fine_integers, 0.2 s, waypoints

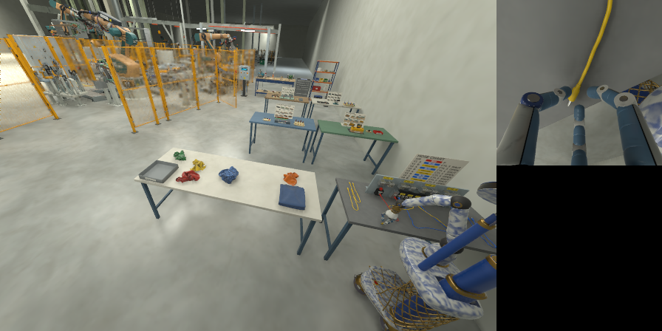R 331 240 38, 0 0 -100, -87 -49 0, 28, tips 0 -22 147, 19 11 146, -19 11 146. Base. Camera -909 1343 1305, 80 16 -58, 23 -97 5
33074,24018,3787,27072,-15873,-33,2817,0,-2221,14693,1924,1117,14628,-1878,1106,14643,0,0,0

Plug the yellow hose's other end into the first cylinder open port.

32908,24405,2964,27343,-15398,-31,3607,0,-2621,14593,2224,1317,14628,-2278,1306,14643,-1,6,0
